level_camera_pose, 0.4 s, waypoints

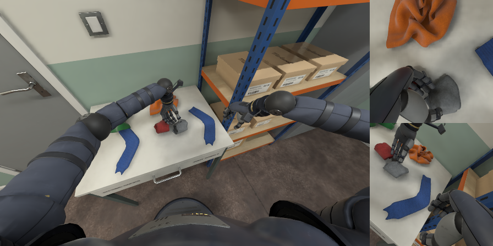R 213 445 353, 0 100 0, -50 0 87, 44, tips 15 17 124, 21 76 125, 4 76 125, -13 77 122, -27 79 109. L -47 550 450, 49 77 -42, 59 -64 -50, 41, tips 15 -19 124, 21 -75 125, 4 -74 125, -13 -74 122, -28 -75 109. Base. Head -5 52. Camera 1409, 0 79 62, 100 0 0
R553611338500600500450500587044t500500500i500500500m500500500r500500500l500500500 L488637362549577458559436450041t500500500i500500500m500500500r500500500l500500500 B500500500 E500500

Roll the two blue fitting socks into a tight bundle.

Rm500501499r500501500 L486633364542583464564445446041t500501500m500499500r500499500l500498499
